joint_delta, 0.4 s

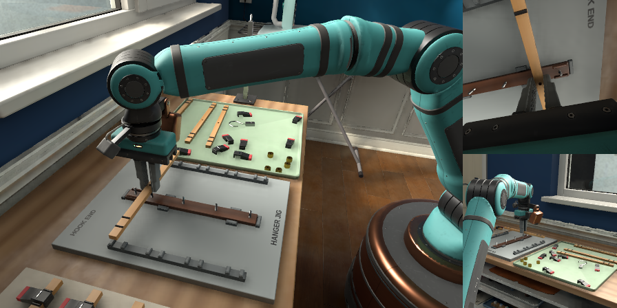R joints -18 35 63 0 82 115, 946 290 63, 0 0 -100, 99 -12 0, 14. Base. Camera 738 763 467, 7 -83 -55, -99 -12 4

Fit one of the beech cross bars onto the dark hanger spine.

R500499504500497500486 B500500500
